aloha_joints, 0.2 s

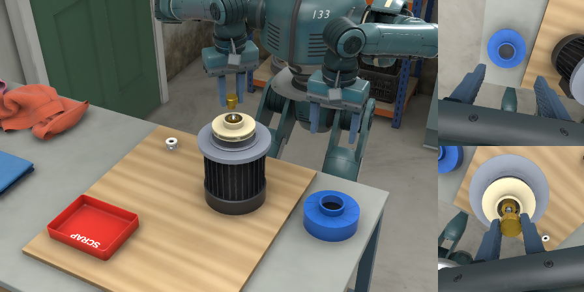R joints 110 6 -83 64 -76 107 -165, 497 -1 292, 0 0 -100, 72 -69 0, 28. L joints 117 41 -98 84 -71 102 -137, 497 232 273, 0 -1 -100, 0 -100 1, 70. Torso joints 328. Base. Camera 1435 504 936, -70 -41 -59, -48 88 -3
[2.040, 0.723, -1.707, 1.464, -1.235, 1.776, -2.392, 0.64, 1.913, 0.106, -1.444, 1.113, -1.328, 1.864, -2.881, 0.25, 0.328, 0.000, 0.000, 0.000]

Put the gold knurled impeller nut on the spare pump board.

[2.028, 0.610, -1.683, 1.442, -1.214, 1.761, -2.297, 0.64, 1.904, 0.235, -1.440, 1.222, -1.327, 1.874, -2.856, 0.00, 0.329, 0.000, 0.000, 0.000]
